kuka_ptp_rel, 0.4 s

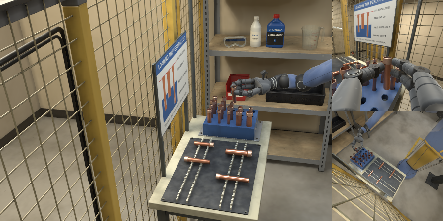R joints 49 70 -85 72 31 47 171, 859 -577 171, 67 75 -2, 75 -66 5, 14, tips 0 -19 176, 15 18 178, -15 17 178. Torso joints 835. Base. Camera 140 1022 976, 52 -72 -46, -83 -55 -7

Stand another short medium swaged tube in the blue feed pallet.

PTP_REL {A1 -10.74, A2 -3.70, A3 15.50, A4 -3.98, A5 -6.46, A6 5.22, A7 -1.75}
GRIP(0.0)
SET_torso({t1 -1.1})
